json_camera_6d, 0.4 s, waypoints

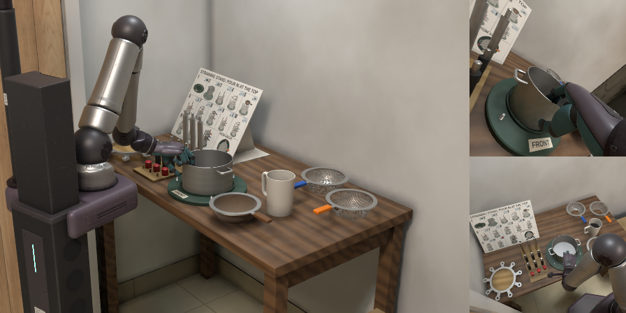R -171 44 2227, 39 82 42, 90 -44 4, 26, tips 15 26 125, 24 67 125, 6 67 125, -10 40 67, -22 40 59. Base. Camera 937, 1 -93 -36
{"arm": {"position": [-0.171, 0.044, 2.227], "rotation": [-0.219, -0.362, 0.906, 0.896, -0.441, 0.040], "gripper": 0.026, "thumb": [0.015, 0.026, 0.125], "index": [0.024, 0.067, 0.125], "middle": [0.006, 0.067, 0.125], "ring": [-0.010, 0.040, 0.067], "little": [-0.022, 0.040, 0.059]}, "base": [0.000, 0.000, 0.000]}

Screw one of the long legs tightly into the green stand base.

{"arm": {"position": [-0.171, 0.034, 2.223], "rotation": [-0.223, -0.361, 0.905, 0.895, -0.443, 0.044], "gripper": 0.026, "thumb": [0.014, 0.025, 0.124], "index": [0.024, 0.067, 0.125], "middle": [0.006, 0.067, 0.125], "ring": [-0.010, 0.040, 0.066], "little": [-0.021, 0.039, 0.060]}, "base": [0.000, 0.000, 0.000]}
